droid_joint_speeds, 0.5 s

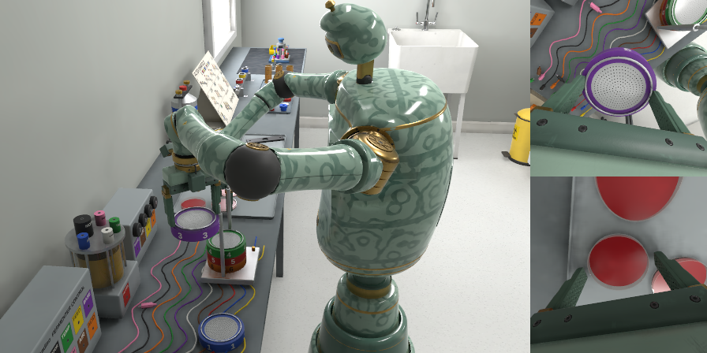R joints 86 49 -117 87 102 -64 29, 472 -326 25, 1 1 -100, 49 -87 0, 101. L joints 120 50 -108 113 137 -105 38, 428 234 306, -2 2 -100, -81 -58 0, 97. Torso joints 370. Base. Camera 153 1244 920, 10 -89 -45, -99 -11 -1

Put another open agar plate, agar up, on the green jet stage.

[0.00, 0.00, 0.00, -0.01, 0.01, 0.00, -0.01, 0.23, 0.00, 0.00, 0.00, 0.00, 0.00, 0.00, 0.00, 0.20, 0.000, 0.000, 0.000, 0.000]
